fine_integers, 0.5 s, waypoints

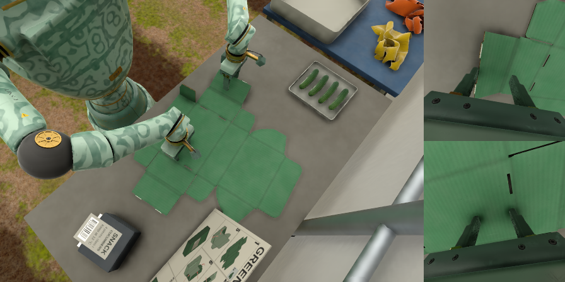R 474 -80 15, 0 0 -100, 0 -100 0, 59. L 482 232 54, 1 -10 -100, 1 -100 10, 63. Base. Camera 709 -260 813, -19 31 -93, 84 54 1
47430,-8038,1497,31404,9,37,5884,48161,23195,5412,30457,107,119,6257,0,0,0

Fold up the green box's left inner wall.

47360,-8034,791,31326,-5,-26,6012,48205,25160,2675,29025,85,8,6018,2,3,-2
